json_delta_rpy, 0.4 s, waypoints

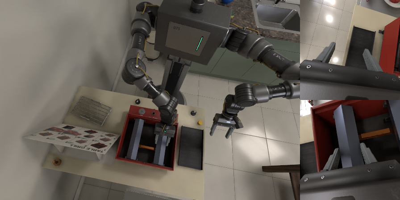R 641 59 128, 58 9 -81, 15 -99 0, 56. L 512 342 226, 56 10 -82, 18 -98 0, 77. Base. Camera 827 7 1027, -43 -11 -90, -33 94 5

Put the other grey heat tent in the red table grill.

{"right": {"position": {"x": -0.9, "y": -0.2, "z": -11.8}, "grip": 0.41}, "left": {"position": {"x": -0.2, "y": -0.2, "z": 0.1}}}
